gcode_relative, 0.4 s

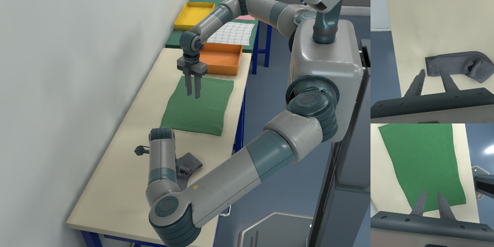R 519 -295 963, 0 0 -100, -90 43 0, 34. L 493 227 912, 0 0 -100, 12 -99 0, 48. Base. Camera 180 1031 1949, 22 -73 -64, -97 -23 -6

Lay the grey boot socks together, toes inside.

T1 G91 G1 X0.0 Y0.4 Z0.2
T2 G91 G1 X0.1 Y1.0 Z-41.7 A-2.7 B-0.5 C-1.7 S45.2
